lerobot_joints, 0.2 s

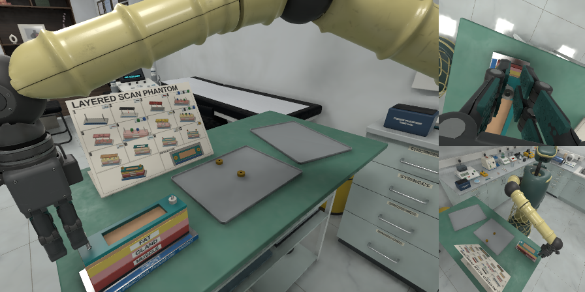R joints 116 -9 61 70 -53 -72 -10, 754 300 145, 1 0 -100, 97 -25 1, 16. Torso joints 626. Camera 404 385 431, 48 -75 -44, -85 -53 -2
{"j1.pos": 116.4, "j2.pos": -9.0, "j3.pos": 61.1, "j4.pos": 69.6, "j5.pos": -52.6, "j6.pos": -71.9, "j7.pos": -9.9, "grip.pos": 14, "t1.pos": 625.9}

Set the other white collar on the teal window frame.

{"j1.pos": 116.5, "j2.pos": -8.6, "j3.pos": 60.8, "j4.pos": 70.4, "j5.pos": -52.7, "j6.pos": -71.5, "j7.pos": -9.7, "grip.pos": 0, "t1.pos": 625.8}
